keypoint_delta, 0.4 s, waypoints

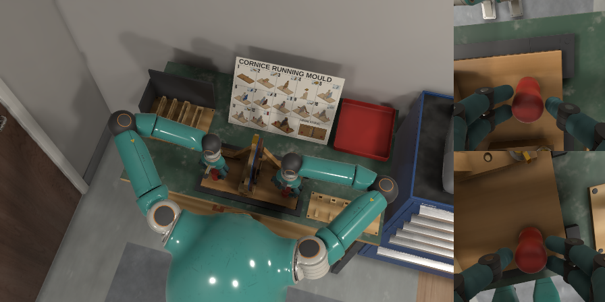R 167 1639 636, 0 100 0, 89 0 -45, 33, tips 0 -26 146, 12 24 147, -12 24 147. L -103 1639 711, 0 100 0, -91 0 41, 32, tips 0 25 145, 12 -24 147, -12 -24 147. Base. Camera 1718, -3 90 44, 100 3 0

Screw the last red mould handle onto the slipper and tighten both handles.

R500500500520500492480500508t500504500i500496500m500496500 L500500500509500500491500500t500499500i500508500m500504500 B500500500
